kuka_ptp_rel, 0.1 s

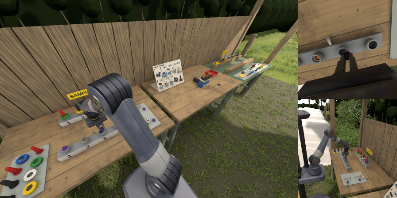R joints -22 39 83 0 58 21, 505 175 974, 0 -1 -100, 2 -100 1, 14. Torso joints 546. Base. Camera 11 108 1579, 62 -41 -67, -55 -84 0

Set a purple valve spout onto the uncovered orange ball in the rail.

PTP_REL {A1 -2.28, A2 1.30, A3 -2.25, A4 -0.10, A5 0.83, A6 2.51}
GRIP(8.4)
